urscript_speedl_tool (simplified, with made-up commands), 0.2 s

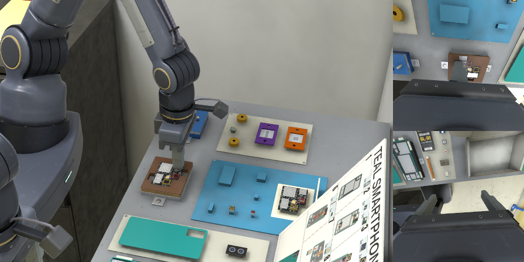R -233 650 500, 0 100 0, -28 0 -96, 110. L -40 844 1004, 0 100 0, -25 0 -97, 0. Base. Camera 879, 0 60 80, 100 0 0

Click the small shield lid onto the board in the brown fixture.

right: speedl(in_tool([0.000, 0.000, 0.000, 0.00, 0.00, 0.00]), a=5)
right: rq_move(0)
left: speedl(in_tool([-0.001, -0.002, 0.023, 0.00, 0.00, 0.00]), a=5)
left: rq_move(255)
set_base([0.000, 0.000, 0.00])
